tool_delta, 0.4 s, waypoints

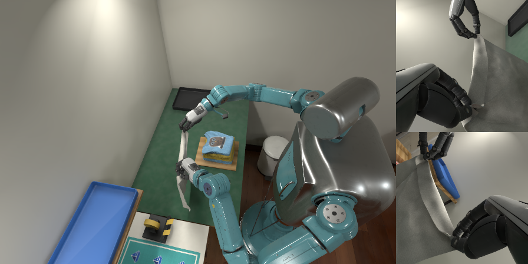R -97 783 639, -51 86 -6, -66 -44 -61, 0, tips 16 42 123, 21 56 125, 4 55 124. L -103 783 405, -49 87 9, 41 32 -85, 0, tips 15 -42 122, 21 -56 125, 4 -55 124. Base. Camera 1195, -4 78 62, 100 5 0

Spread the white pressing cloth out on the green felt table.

R501501500500500500500t500511496i500493498m500498499 L499501500500501499500t502491497i499507498m500503499
